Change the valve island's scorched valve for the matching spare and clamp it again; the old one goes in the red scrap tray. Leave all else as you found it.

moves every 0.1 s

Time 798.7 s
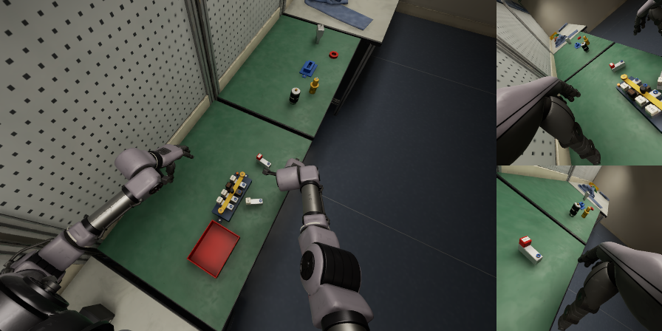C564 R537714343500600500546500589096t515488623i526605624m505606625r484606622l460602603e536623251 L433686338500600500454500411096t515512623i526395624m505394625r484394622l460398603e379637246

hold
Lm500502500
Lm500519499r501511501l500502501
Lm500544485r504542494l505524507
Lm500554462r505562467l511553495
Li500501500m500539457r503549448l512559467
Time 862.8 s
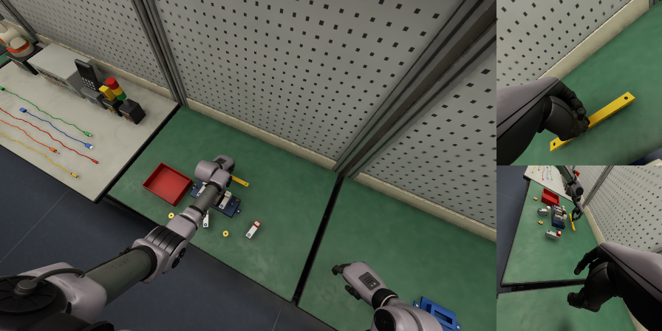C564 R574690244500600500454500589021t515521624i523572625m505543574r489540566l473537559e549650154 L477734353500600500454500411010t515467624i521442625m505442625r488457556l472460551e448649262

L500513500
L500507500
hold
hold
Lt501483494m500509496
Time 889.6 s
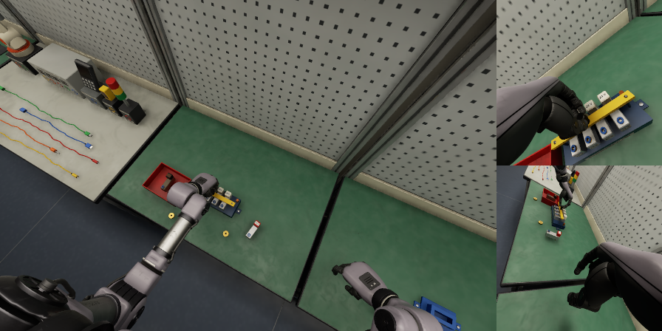C564 R574690244500600500454500589021t515521624i523572625m505543574r489540566l473537559e550650154 L462720325501600499455500411010t515465624i522440625m505440625r488458556l472461551e425654230

L500504500
L500504500
L500504500
L500505500
L500504500
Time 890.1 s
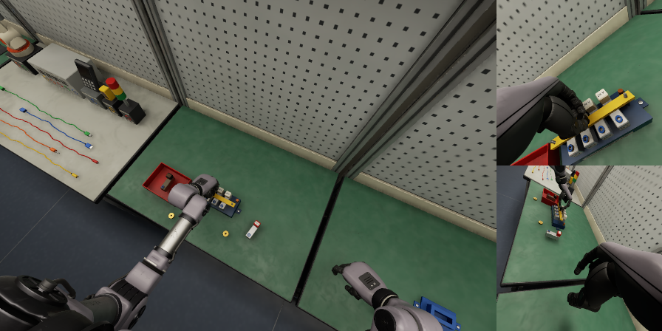C564 R574690244500600500454500589021t515521624i523572625m505543574r489540566l473537559e550650154 L462722325501600499455500411010t515465624i522440625m505440625r488458556l472461551e426654230

hold
hold
Lt501486495i499508497m500507497r500499500l500499500
Lt500495499i500503499m500502499r500499500
Lt500501500i500499500m500499500r500501500l500501500
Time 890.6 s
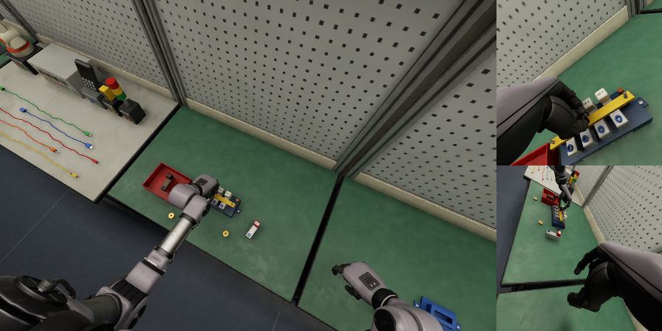C564 R574690244500600500454500589021t515521624i523572625m505543574r489540566l473537559e550650154 L462723325501600499455500411012t515466624i522440625m505440625r488457556l472460551e426654230

Lr500501500l500501500
Li500499500m500499500
Lt500500499i500499500m500499500
Lt500502500i500497500m500497500
Lt500506500i500495500m500494500r500501503l500501502
Lm500496500r500501505l500501505
Lt500503500i500498500r500501507l500500506
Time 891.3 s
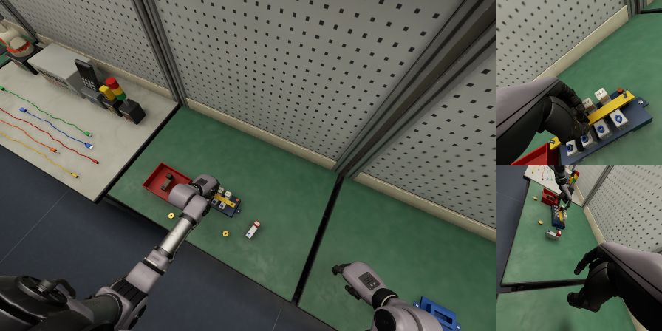C564 R574690244500600500454500589021t515521624i523572625m505543574r489540566l473537559e550650154 L462723325501600499455500411023t515472624i522434625m505434625r488459559l473462553e426654230

L500498500r500501506l500501505
L500489500r500501504
L500480500r500500503l500500502
L500476500l500500501
L500479500l500500501
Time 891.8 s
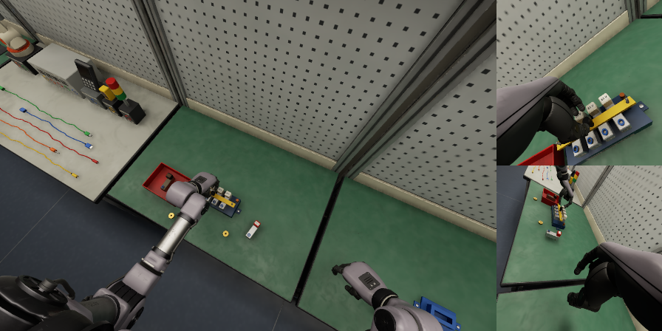C564 R574690245500600500454500589021t515521624i523572625m505543574r489540566l473537559e550650154 L462716325501600499455500411024t515473624i522434625m505434625r489460566l473462559e425654229

L500488500
hold
L500500500
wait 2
Lt500504501i500494502m500503498
Lt500516502i502482503m500516486
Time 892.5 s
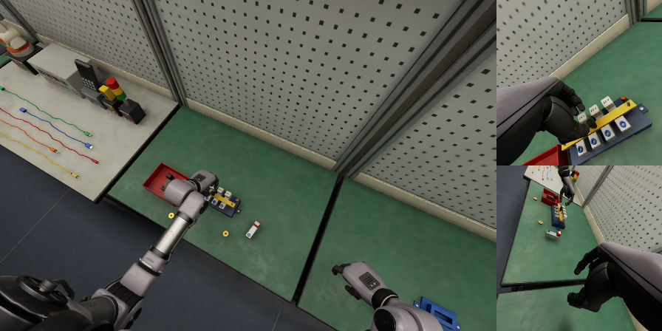C564 R574690244500600500454500589021t515521624i523572625m505543574r489540566l473537559e550650154 L462713325501600499455500411026t515473624i522432626m505435624r489460566l473463559e424654229

Lt500529501i503470501m500521470
Lt500533498i503470497m500518461
Lt500524496m500507470
Lm500501482
Lt500504499m500499492
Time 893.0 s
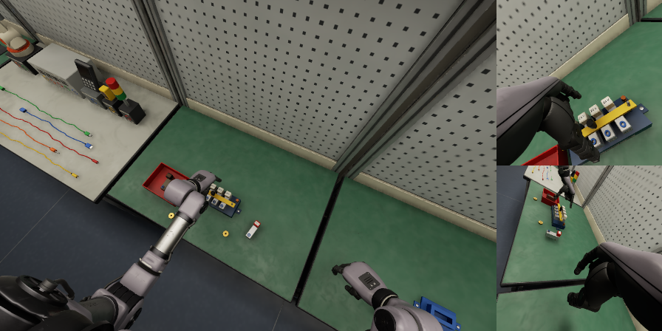C564 R574690244500600500454500589021t515521624i523572625m505543574r489540566l473537559e550650154 L462713325501600499455500411068t515511623i525399626m505457578r489460566l473463559e424654229

Lm500499496
B500501500
B500505500
B500514500
B500526500
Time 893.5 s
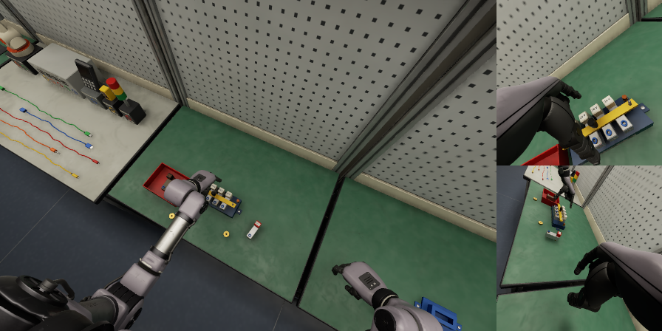C564 R573690245500600500454500589021t515521624i523572625m505543574r489540566l473537559e549650155 L462713325502600499455500411070t515512623i525399626m505456575r489460566l473463559e423654229

B500537500
B500548500
B500556500
B500562500
B500565500
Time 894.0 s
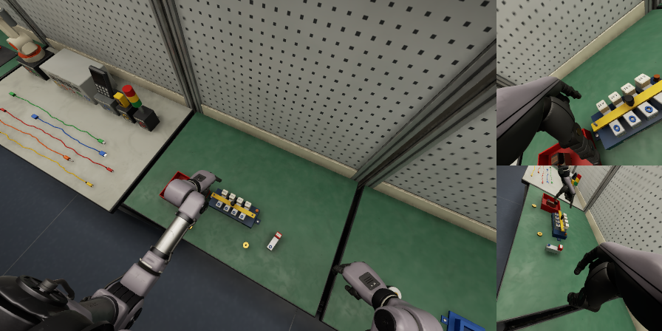C564 R572690245500600500455500589021t515521624i523572625m505543574r489540566l473537559e547650154 L461713327501600499454500411070t515512623i525399626m505456575r489460566l473463559e422654231

B500568499
B500567499
B500565500
B500559500
B500553500
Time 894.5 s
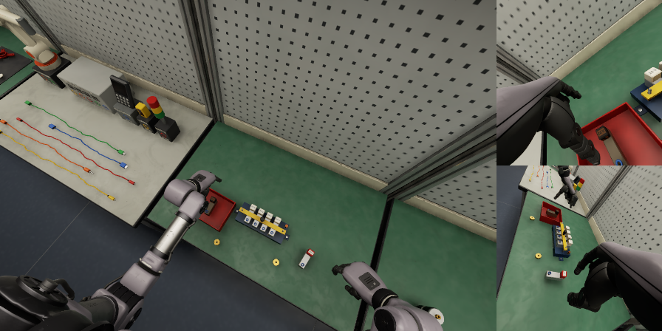C564 R569690248500600500454500589021t515521624i523572625m505543574r489540566l473537559e544649158 L458712329501600499454500411070t515512623i525399626m505456575r489460566l473463559e419653233

B500545500
B500535500
B500523500
B500511500
hold
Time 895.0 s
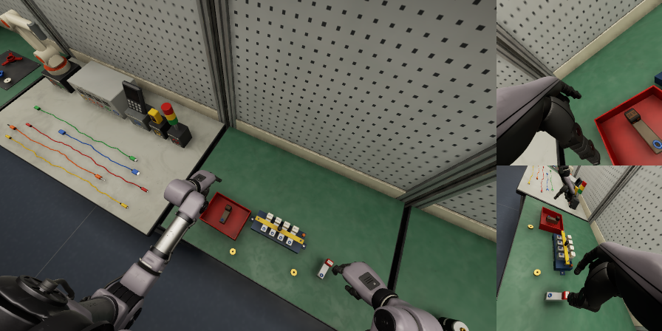C564 R574695244500600500455500589021t515521624i523572625m505543574r489540566l473537559e549654153 L464717326501600499454500411070t515512623i525399626m505456575r489460566l473463559e425658229

hold
hold
hold
hold
hold
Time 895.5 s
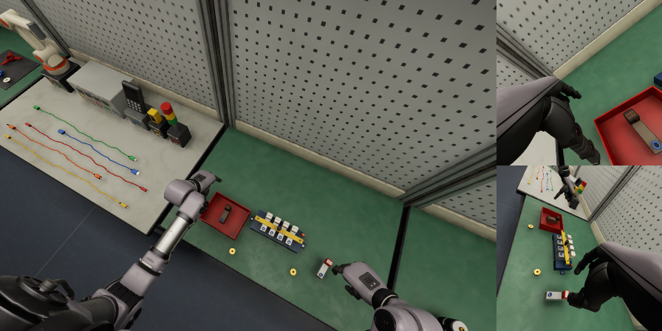C564 R575694243500600500455500589021t515521624i523572625m505543574r489540566l473537559e549654153 L464717325501600499454500411070t515512623i525399626m505456575r489460566l473463559e425658229

R494506502499497501500t500499500i500501500 L505501489499509500500t500498501i500501500
R488512503498493501500 L510502476498519500500t501495501i500504500
R481519505498490502500 L513503464497528500500t500492501i499506499
R476524506497487502500 L517504456496534499500t500489501i499505499
R473527507496485502500 L520504451496538499500t500489500
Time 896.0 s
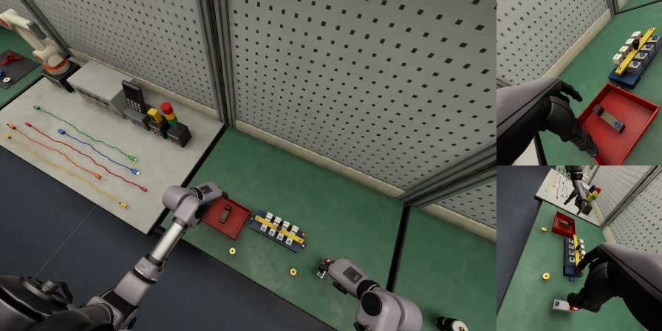C564 R566703246497600496441502580022t515520624i523573625m505543574r489540566l473537559e541657162 L470718309500600494421496439054t515501626i525408626m505456575r489460566l473463559e423657225

R472527508496485503500 L520504451496539499500t500493499i499505499
R472529508496484503500 L521505449495540499500t500496499i499507500
R472529508496484503500 L521505450495539499500t500494500i499509500
R474528507496486502500 L520504451495539499500t500491500i499510500
R476529506497488502500 L520505451495539499500t500489500i499510500
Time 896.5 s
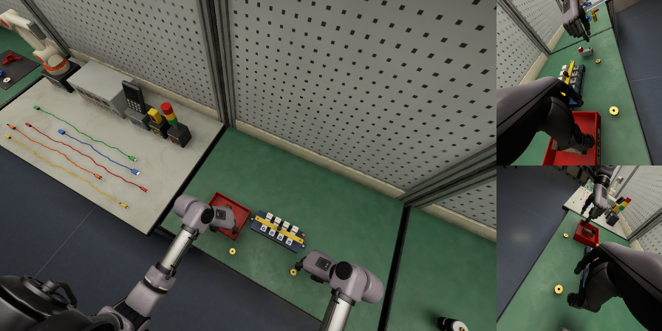C564 R552719249495599488421503561022t515520624i523573625m505543574r489540566l473537559e529659179 L481721283494599489400495505037t515490625i523421626m505456575r489460566l473463559e431658219

R482528504498491502500 L518509457496534500500t500490500i500504500
R490527502498494501500 L515515466496527500500t500492500i500505500
R496527501499497500500 L510524478497517500500t500501500i500505499m500500499
R497527501 L505530488498509500500t500495499i499513498m500500497r500500498l500500498
R499523500 L501529495499504500500t500499500i500501500m500501500r500501500l500499500
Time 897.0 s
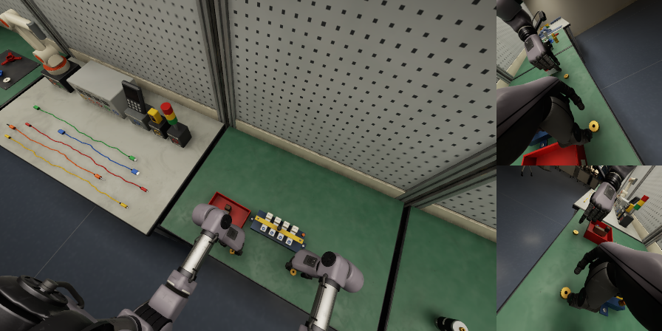C564 R547732250494599485416503554022t515520624i523573625m505543574r489540566l473537559e529658186 L486730270490599488408496539024t515482624i522431625m505456573r489460566l473463559e444658217

R500517500 L500524499500501500500t500497500i500499500m500500501r500500501l500500501
R500509500 L500513501i501495501r500500501l500500501
L500505500
hold
Li500499500
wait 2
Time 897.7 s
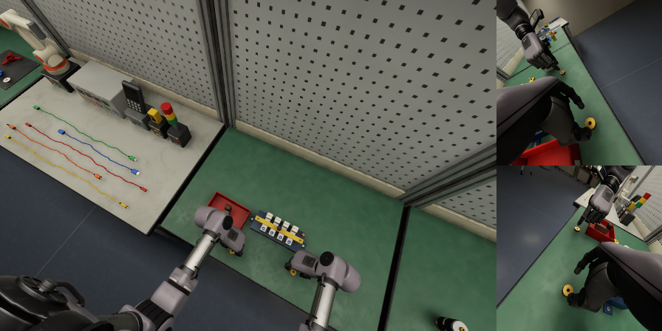C564 R547737250494599485416503555022t515520624i523573625m505543574r489540566l473537559e530658187 L486737270490599488408496540023t515479624i523427626m505456574r489460566l473462560e444658220

hold
hold
L501500499
hold
L501500500
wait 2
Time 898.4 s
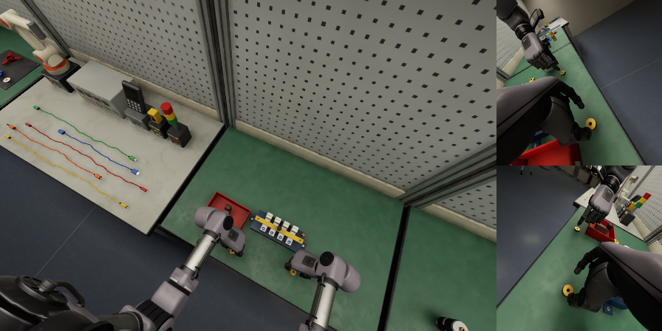C564 R547737250494599485416503555022t515520624i523573625m505543574r489540566l473537559e530658187 L486737270490599488408496540023t515479624i523427626m505456574r489460566l473462560e445658220

R500509500t500501500i500499500 L500509499i500501500
R500518500 L500517499
R501519500 L500519500
R501515500t500502500i500499500 L500515501t500498500i500502500
R500514499t500505500i499496500 L500514500t500495500i500505500
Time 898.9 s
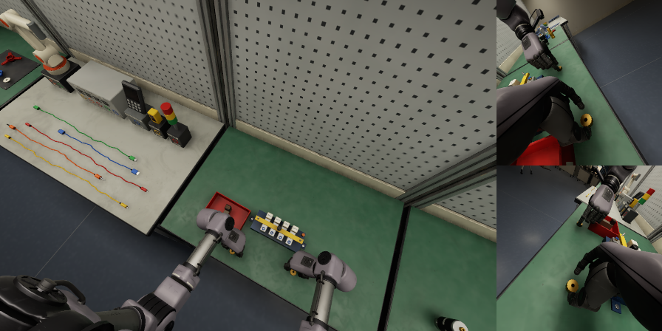C564 R547744250494599485416503555020t515522624i523571625m505543574r489540566l473537559e532658189 L486744269490599488408496540022t515479624i523429626m505456574r489460566l473462560e445658223

R499513500i500495500 L500512500t500495500i500505500
R500508500t500505500i500495500 L500508500t500495500i500506500
Rt500504500i500495500 Lt500496500i500506500
Rt500504500i500495500 Lt500496500i500506500
Rt500502500i500499500 Lt500499499i500502499
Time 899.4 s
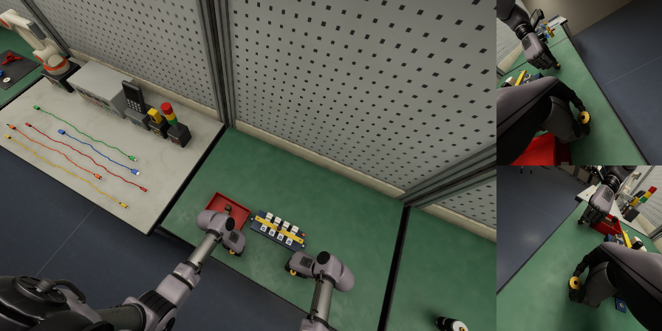C564 R548747250494599485416503555011t515528625i522565626m505543574r489540566l473537559e534658190 L486748269490599488408496540012t515473625i522436626m505456574r489460566l473462560e446658224

Rt501505498i500495498 Lt501493498i500507497m500500499r500500499l500500499
Rt501511497i499489497m500500497r500500497l500500498 Lt501487496i499512495m500500497r500500497l500500497
R499499500t502515496i499485495 L500498500t502484496i499515495
R500491500m500500497r500500497l500500497 L500488500m500500497r500500497l500500498
R500481500t503516496i499485495m500500497r500500497 L500476500m500500497r500500497l500500498
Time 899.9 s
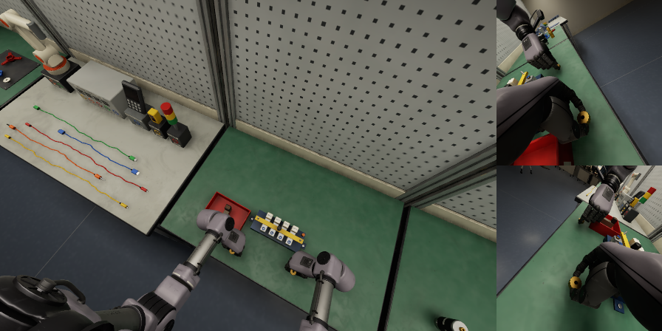C564 R547745250494599485416503555009t514529624i522563625m505543571r489540562l473537557e533658190 L486744270490599488408496540010t514472624i522438625m505456571r489460563l473462556e445658223

R500471500m500500497l500500498 L500466500m500500497r500500497l500500498
R500466501m500500497r500500497l500500498 L501460500m500500497r500500497l500500498
R500465501 L503461503500499500500
R501466503m500500497r500501497l500501498 L507467508500497500500m500500497r500499497l500499498
R502472510 L513477516499493500500
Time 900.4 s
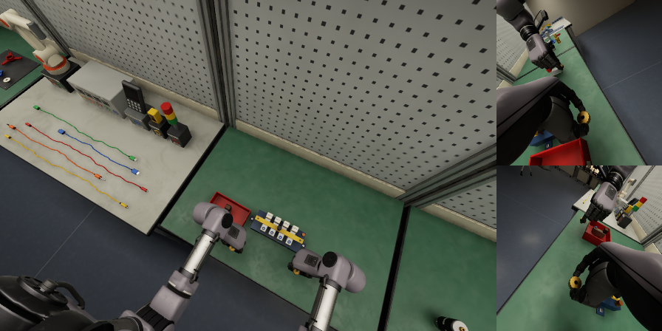C564 R547727251495599485416503555008t514530624i522564625m505543566r488541558l473538554e528658185 L488726271491599488407496537010t514472624i522438625m505456566r488459558l473462553e446657217

R505480518500501500500m500500497r500501498l500501498 L520486525499490500500m500500497r500499498l500499498
R507488527500502500500 L525493531500487500500
R509494532500503500500 L528497533500486500500m500499498r500499499l500499499
R509497535500503500500m500501499r500501499l500501499 L527499532500486500500
R509498535500503500500 L527499533500486500500
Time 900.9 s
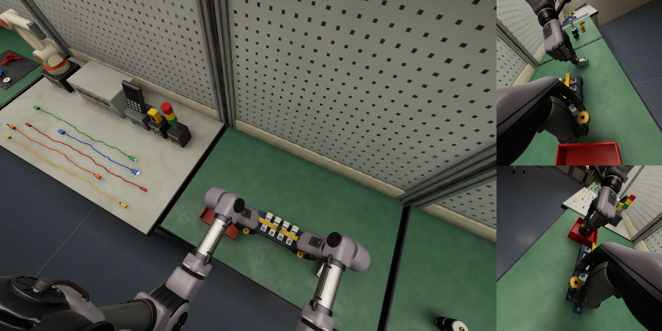C564 R551723266494599486419504558009t514530624i522564625m505544563r488542556l472539552e531657196 L502723288494599485401496514011t514472624i522438625m505455563r488458556l472460552e453658227

R508499534500503500500 L527499533500486500500
R508499531500503500500 L527499531501486500500
R506500523500502500500 L521500524501489500500
R503503512500501500500 L513502515500493500500
R500506505 L506505508
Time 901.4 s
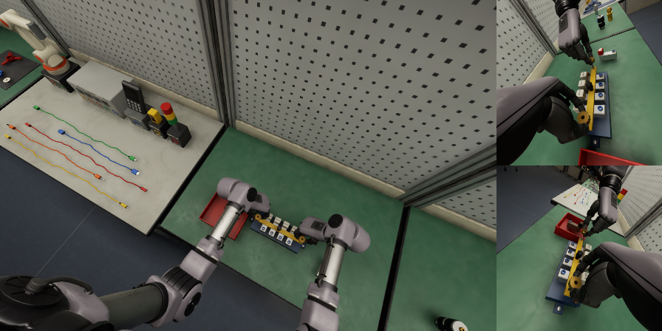C564 R554723278493599485421504561009t514530624i522564625m505544563r488543556l472539551e537654208 L512724300496599484400495495011t514472624i522438625m505455563r488458556l472460552e460656238

R500506502501501500500 L502507503501499500500
R500504500 L501505500
R500502499
Lt504485496r500499499l500499499
hold
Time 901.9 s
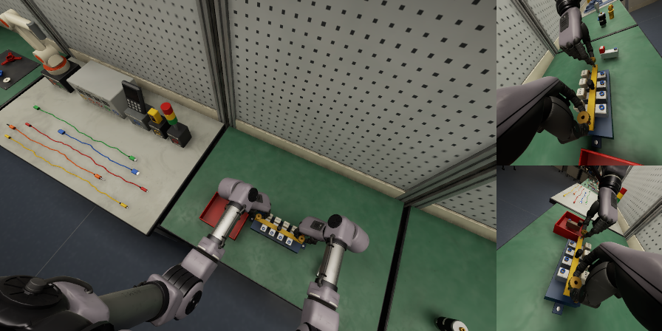C564 R554725278493599486421503562009t514530624i522564625m505544563r488543556l472539551e538654209 L513725300496599485400495494011t515472624i522437625m505455563r488457556l472460551e461656238

hold
hold
hold
R500501500 L500501500
R500502500 L500502500
R501502499 L499502500
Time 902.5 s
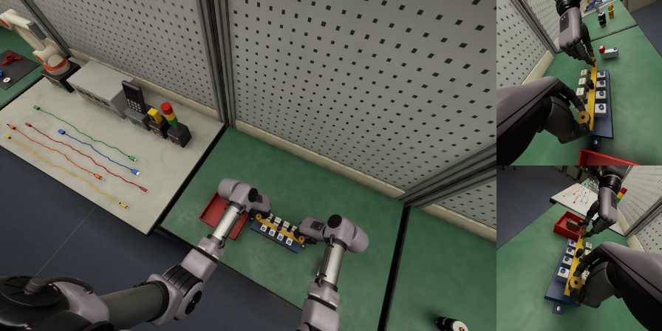C564 R554725278493599486421503562009t514530624i522564625m505544563r488543556l472539551e538654209 L513726300496599485400495494011t515472624i522437625m505455563r488457555l472459551e461656239

R501502499t505515496m500501500l500501499 L499502500
R500502499 L500503500
R500502500
L500501501
R500501501
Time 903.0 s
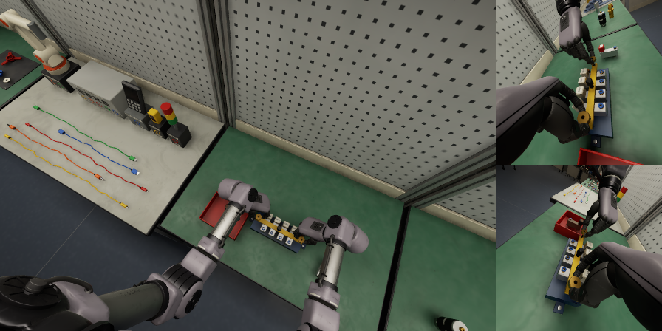C564 R555726278493599486421503562010t516529624i522564625m505545563r488543556l472540551e538654209 L513727301496599485400495494011t515472624i522437625m505455563r488457555l472459551e460656239

Rt502515495
R499501500 L500501499
R500501499
L500501499
R501501499 L501501500
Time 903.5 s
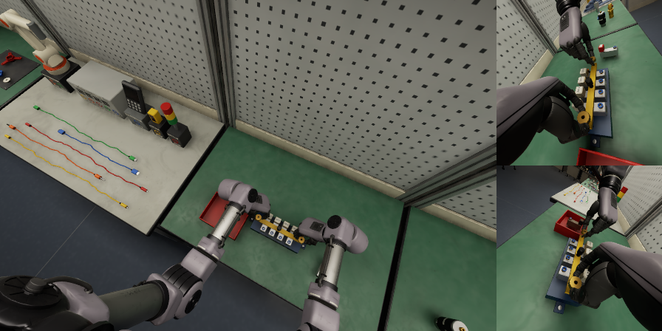C564 R555727278493599486421503562010t515530624i522564625m505545563r488543556l472540551e538654209 L513727300496599485400495494011t515472624i522437625m505455563r488457555l472459551e460656239

R501501500
R501502501 L501502501
R500503501 L500503501
R499505500 L499505500
R499505499 L499505500
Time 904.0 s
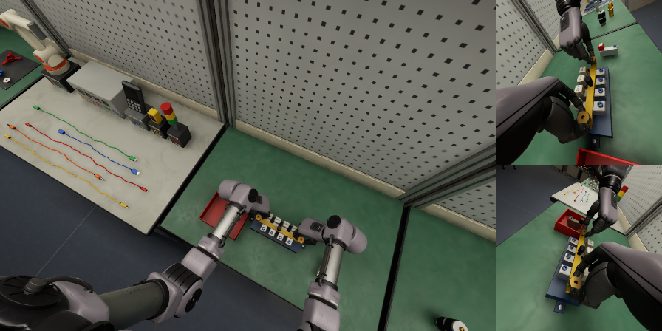C564 R555729278493599486421503562010t515530624i522563625m505545563r488543556l472540551e539654209 L513729300496599485400495494011t515472624i522437625m505455563r488457555l472459551e460656240

R500504500 L500504500
hold
hold
hold
R500500500501509499500 L500500499503516499500
R500501500502520499500 L501500498506533497500
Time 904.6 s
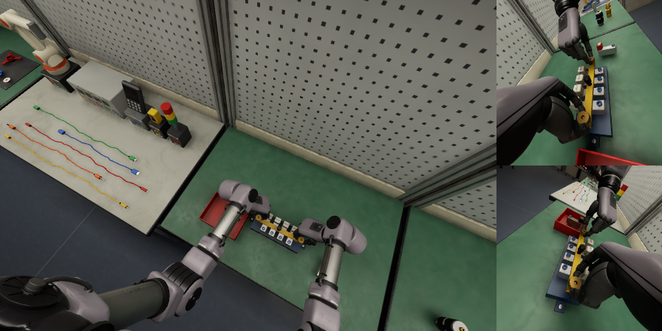C564 R555729278493599487424503565010t515529624i522563625m505545563r488543556l472540551e538654208 L513730300496599487400496502011t515472624i522437625m505455563r488457555l472459551e461656241

R500501500499528501500 L501500497509546495500
R501501500496531504500 L500499497510553492500
R502501500495533506500 L499499497510556489500
R502502499495534507500 L498500498508558487500
R502502499496533508500 L498500499505556486500
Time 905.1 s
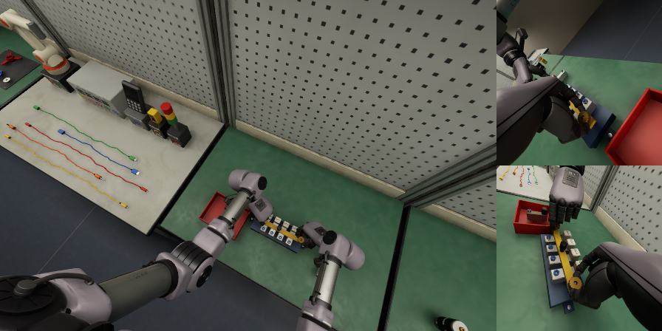C564 R555730278479597488470505595010t514529624i522563625m505545563r488543556l472540551e533657198 L513730300508600504443501582011t515472624i522437625m505455563r488457555l472459551e467651254

R502502498497533508500t503512497i499489496 L498500500502556485500t502489497i499511496
R501502498498530507500t501504499i500496499 L498500501500550486500t500496499i499504499
R501501498499522505500t500499500i500501500 L499500501499538490500t499500500i500499500
R500500499500499500500 L500500501500509498500t500501500
R498499500501474494500i500501500 L501500500501479506500t500501500
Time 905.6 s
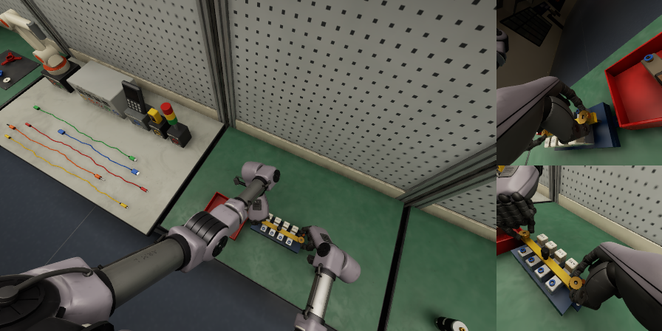C564 R555730277466594496507507600012t514527624i522565626m505545563r488543556l472540551e529658192 L513729299526596492510505599013t515473624i522435626m505455563r488457555l472459551e476642268

R497498502504457489500t500499500 L502501499501459511500t500502500i500501500
R497498502506449488500t500497500i500502500 L503500500500449514500t500503500i500498500
R497499502509446489500t500497500i500502500 L502500501497446514500t500503500i500498500
R497499501511446491500 L502500502494446513500
R496500500513446493500i500502500m500499504r500499503l500499503 L500500503492447512500i500498500m500501505r500502504l500502504
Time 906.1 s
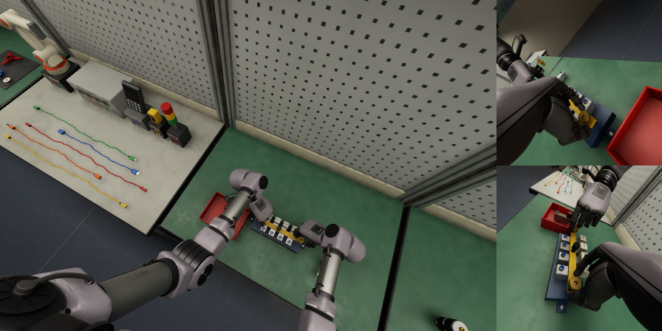C564 R555729278494599491428502569017t514524624i522567626m505545563r488543556l472540551e536655205 L513730300503600503430500571017t515476624i522433626m505455563r488457555l472459551e466652252

R497500499514445495500t501500500m500498507r500499505l500499504 L499500503490446510500m500502507r500503506l501503505
R498500499514445499500m500498507r500499505l500499504 L498500503488446507500m500502507r500503507l501502506
R499500498514445502500t501501500i500498500m500500507r500498508l501498506 L497500503486446505500t500498500i500502500m500500507r500501507l500501506
R501500498514445504500t500504500i499495500 L496501502485445503500t500495500i500505500l500500504
R501500498513447506500 L496502501486447501500i500505500
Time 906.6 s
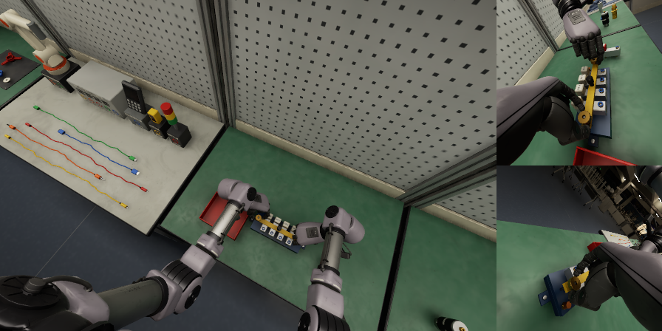C564 R554730278493599514403496477014t515526624i522566626m505543573r489540565l473538558e543649219 L512729301499598478402495482015t515474624i522434626m505457574r489460565l473463559e459656240

R501500499510453508500t500504500i500495500m500500501 L497503500488453498500t500496500i500501500
R501500500507462507500t500499500i499494500 L498503501491463497500t500496500
R500499500501490502500t500502500i500497499 L500502500498490499500t500498500i499505499
R499500500496520496500t500508498i499492497m500500498r500501498l500500499 L503500499505520502500t501492498i499511497m500500498r500500498l500500498
R500501500492541492500t501514496i499486494m500500497r500500497l500500497 L505499499510540503500t502487496i499516495m500500497r500500497
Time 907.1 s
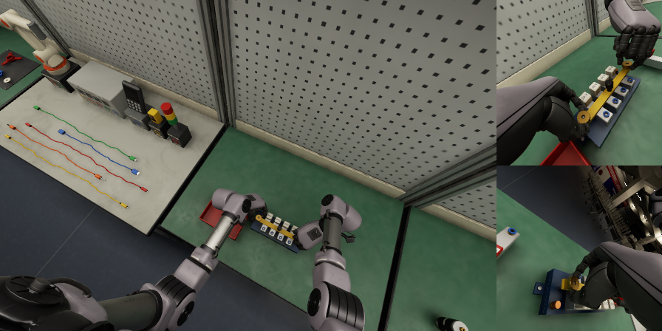C564 R553729278482597517418494444011t514527624i522562626m505543574r489540566l473537559e547643228 L512730300509595471414493449011t515472624i522436626m505457574r489460565l473462559e457657234

R499500502489550492500t503516496i499485495m500500497r500500497 L504499498513549501500t501487496i499513495m500500497r500500497l500500497
R500500502486555494500i499485495m500500497r500500497l500500498 L504499497514554498500t501492498i500508498m500500497r500500497
R501500502486556497500t505515496m500500497r500500497l500500498 L503499497514555496500t501494498i500506498m500500497r500500497l500500498
R502500502486556500500m500500497r500500497l500500498 L501499497513555494500m500500497r500500497l500500498
R502500501486555502500m500500497r500500497l500500498 L500499496512554491500t501492498i500508498m500500497r500499497l500500498
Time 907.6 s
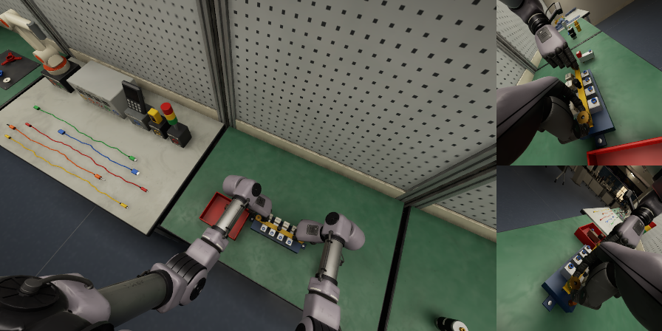C564 R554730278500600500406500534009t512528624i522562625m505544568r489540561l473537555e539653211 L513730300496600495407498538011t515472624i522437625m505456569r489460560l473462555e463654247

R503500501486556505500 L499499497510555489500t500490498i499510497m500500497r500499497l500500498
R503501500488556508500t506515496m500500497r500501497l500501498 L499500498507555487500t500489497i499511496m500500497l500499498
R504501498490555511500 L498500499504554486500t501487497i499513496m500500497r500499498l500499498
R503501497492555512500t505512497i499488496m500500498 L498500500502553486500t501489497i499510497r500499499
R502501496494550512500t502505499i500495499m500500501r500500501l500500501 L498500501500548487500t501496499i500504499m500500501l500501500
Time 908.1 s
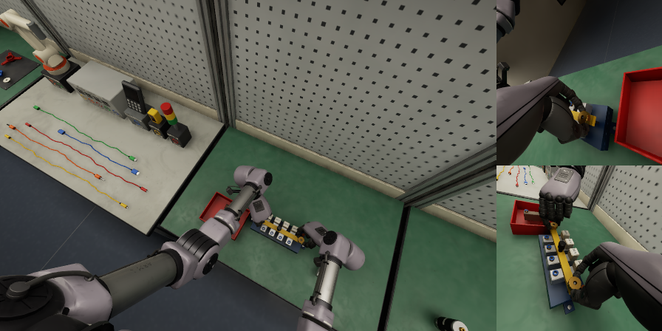C564 R555730278476596489476505597009t513528624i522562626m505544565r488541557l473538552e533657197 L513730299520598500481504598010t515471624i522437625m505456564r488458557l473461552e471647261

R501501496497542511500t500499500i500500499m500500502r500499502l500499501 L499499501498541489500t500501500i500499500r500501501l500501501
R500501497499527507500i500500499 L499499501498526493500
R500500499t500498500i500500499 Lt499501500l500500501
Lt500501500i500500499
Rt500497500i500501500 Lt500503500i500498500
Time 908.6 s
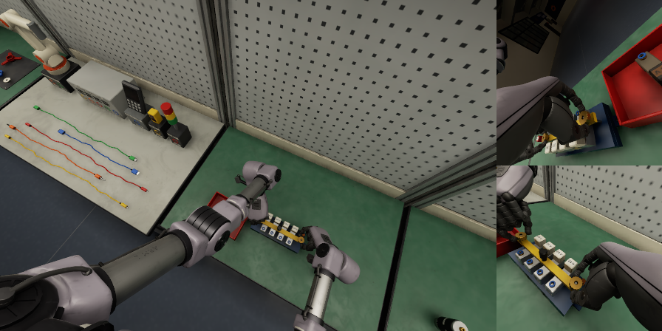C564 R555730277463593498516508598013t512526624i522565625m505544566r489540559l473537553e528658191 L513729299528595488520506598014t515474624i522435625m505456566r488459557l473462554e478639271

Rt500496500i500503500 Lt500503500i500497500
Rt500497500i500503500 Lt500502500m500500501r500500501
R500499500500493498500t501500500i500503500m500500502r500500501l500500501 L501500500501493502500i500498500m500500504r500501504l500500503
R499498501501479494500t502501500m500500504r500500504l500500504 L502500499502479507500m500500506r500501506l500500504
R498497502503464490500m500500505r500500505l500500504 L501501498501464511500m500500506r500500506l500500504
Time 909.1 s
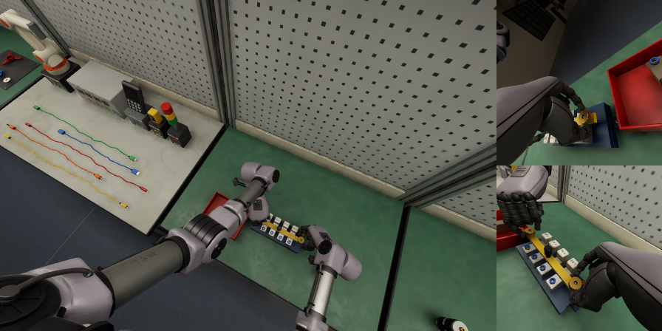C564 R555729277470595493496506600017t513524624i522569625m505543569r489540562l473537556e529657193 L513729299523597495500505600018t515476624i522431625m505457571r489460562l473462557e476642267

R497498501505453488500t502500500m500500505r500500505l500500504 L502500499500453513500m500500504r500500504l500500503
R497498502507449488500 L502500501499449513500
R497499502510446490500m500500502r500500502l500500502 L502500501496446513500m500500501r500500501
R496500501512445492500 L501500502493445513500m500500501r500500501
R497501499513445494500 L500500503491446511500
